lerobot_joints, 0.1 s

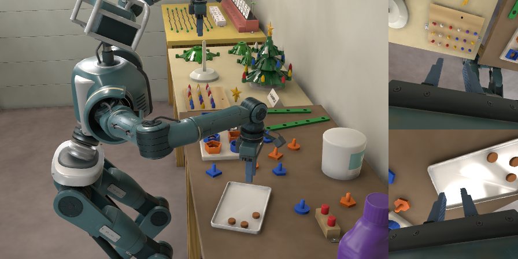R joints 121 67 -116 98 -78 91 -128, 447 -382 79, 0 1 -100, -41 -91 -1, 30. L joints -9 125 27 84 124 -107 10, 379 443 283, -1 0 -100, 0 -100 0, 40. Torso joints 259. Base. Camera 181 -1631 862, 7 89 -45, 100 -9 -1
{"right_j1.pos": 120.6, "right_j2.pos": 67.0, "right_j3.pos": -115.9, "right_j4.pos": 97.6, "right_j5.pos": -77.9, "right_j6.pos": 90.9, "right_j7.pos": -127.9, "right_grip.pos": 27, "left_j1.pos": -9.2, "left_j2.pos": 125.2, "left_j3.pos": 26.8, "left_j4.pos": 83.8, "left_j5.pos": 124.4, "left_j6.pos": -106.7, "left_j7.pos": 10.3, "left_grip.pos": 37, "t1.pos": 259.4, "forward.pos": 0.0, "left.pos": 0.0, "turn_left.pos": 0.0}

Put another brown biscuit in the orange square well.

{"right_j1.pos": 119.9, "right_j2.pos": 71.7, "right_j3.pos": -116.0, "right_j4.pos": 92.7, "right_j5.pos": -80.9, "right_j6.pos": 91.7, "right_j7.pos": -139.0, "right_grip.pos": 27, "left_j1.pos": -9.2, "left_j2.pos": 125.3, "left_j3.pos": 26.8, "left_j4.pos": 83.8, "left_j5.pos": 124.4, "left_j6.pos": -106.7, "left_j7.pos": 10.3, "left_grip.pos": 37, "t1.pos": 259.2, "forward.pos": -0.1, "left.pos": 0.0, "turn_left.pos": 0.0}
